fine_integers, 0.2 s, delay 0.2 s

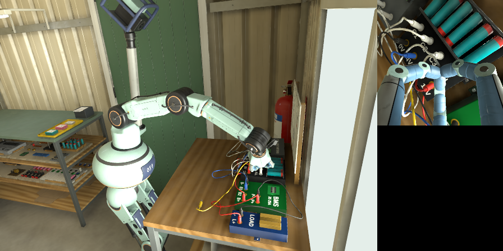R 654 -10 74, 2 59 -81, 32 -77 -55, 0, tips 0 -7 134, 10 3 132, -6 2 134. Base. Camera 714 -1019 711, -33 86 -39, 94 32 -9
65443,-1015,7396,-24869,-4050,-1553,0,0,-684,13359,976,295,13230,-561,243,13405,0,0,0

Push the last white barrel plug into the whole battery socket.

65413,-1053,6551,-27926,-4522,-780,0,0,232,12847,76,20,12710,438,-258,12602,15,7,2
